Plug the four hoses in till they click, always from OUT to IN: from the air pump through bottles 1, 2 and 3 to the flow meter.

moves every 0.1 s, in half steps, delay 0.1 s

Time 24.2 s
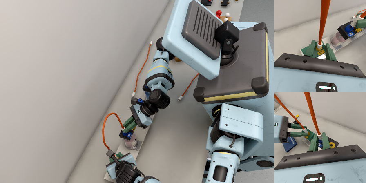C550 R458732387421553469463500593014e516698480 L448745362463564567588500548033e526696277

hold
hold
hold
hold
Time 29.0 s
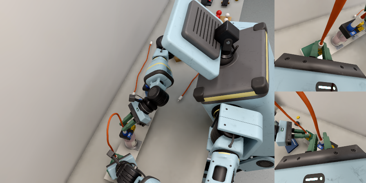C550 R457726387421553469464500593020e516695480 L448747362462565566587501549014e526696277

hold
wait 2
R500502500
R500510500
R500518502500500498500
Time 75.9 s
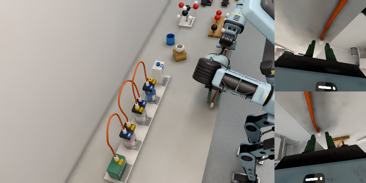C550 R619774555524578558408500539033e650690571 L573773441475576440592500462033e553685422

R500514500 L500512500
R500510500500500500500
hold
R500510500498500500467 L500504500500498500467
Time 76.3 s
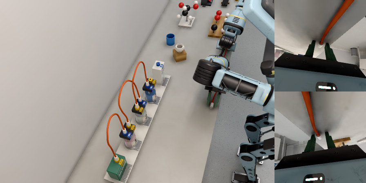C550 R619776555524577559408500539033e649691571 L573775441475576440592500462033e553687423

hold
hold
hold
hold
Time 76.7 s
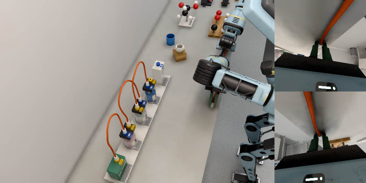C550 R619776555524577559408500538014e648691571 L573775441476576440593500463014e553687423

hold
R498488502496500501500 L494482501504500499500
R496464501493500504500 L492458500508500498500
R487440496486500511500 L489438498516500499500
R480432492481500516500 L485434495524500499500
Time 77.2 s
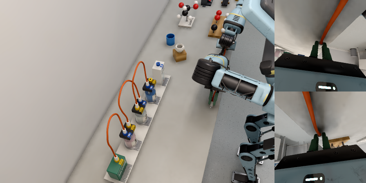C550 R618772555523579557408500538014e651689572 L572771442476578442593500463014e552683420

R471434489480500522500 L477436496531498504500
R463442487479502527500 L471442498536494507500e485440424
R456446484479504527500 L467448498536494509500e488446421
R453450481479504527500 L463450499535494509500e490458418
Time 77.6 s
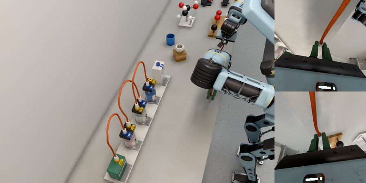C550 R612758552510589544409491540014e664683574 L568757441475588461593511466014e548670405

R446456476479504527500 L459454500534492507500e494464418
R442458473477506527500 L455460501536490507500e495474413
R439462469477508527500 L453464501536488507500
R436464468479508527500 L454466503534488507500
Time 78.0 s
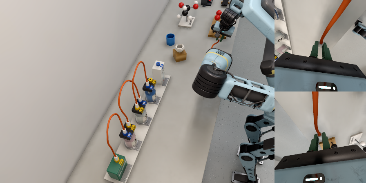C550 R601748547493596528413480546014e668680574 L559747441470594484594525476014e546662387

R434468466479510527500e487488496 L454468507534488507500
R432470465476510525500 L453470509534486507500
R429472461476510523500 L451474510534486506500
R427476460478512523500 L451476510533484504500
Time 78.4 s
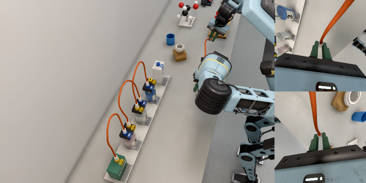C550 R586741540475596513422472556014e665678573 L549740442466594506594535494014e546662370

R426478456478514523500 L451478512533484504500
R425478454476512523500 L452478514533482504500e506512456
R425480452476512523500 L453480518533482504500
R425480452476514521500e457498488 L451482520533480502500
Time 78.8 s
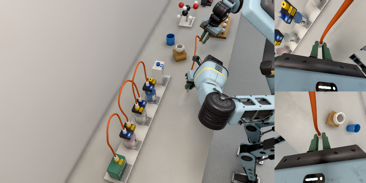C550 R570736530460592500433471568014e657679572 L538735445461589524592536515014e547666358

R422482448475516519500e450500485 L451484520533480500500
R420484447475516519500e448506484 L453484522531480500500
R422486444475516519500e445508480 L454486524530480498500
R421484442475516517500 L454486527532480498500
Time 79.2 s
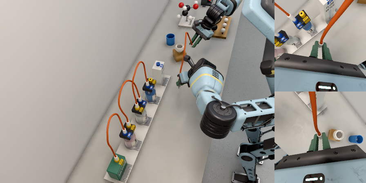C550 R553732519446584489445475580014e646679569 L527731449456581539588530537014e547670353

R419486441475516515500 L455486529530478498500
R418486439473518516500 L455488529530478496500
R418488437473518516500 L456490533529478494500e492518510
R418490437474516513500 L455490531529478492500e491516518
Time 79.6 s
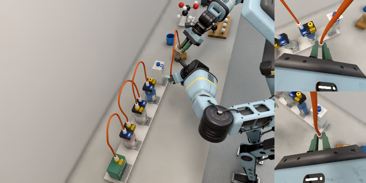C550 R535729506435573481459486590014e633682563 L517728455451572549581517557014e545676353

R424490444480514510500 L456490527523482493500e493514514
R436492454483510507500 L459492518517488495500e494514509
R453496471489506504500 L467494509512494498500e497510505
R471494485 L476494503
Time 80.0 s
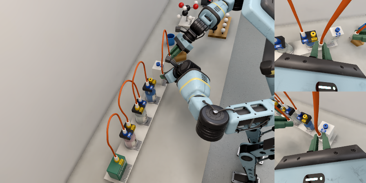C550 R519727493427565477469499595014e620686554 L507727461447566554572502569014e544679356

R485498495 L487498498500498500500
R494498499500500502500 L496498499
L498500500500500500500
R500500500
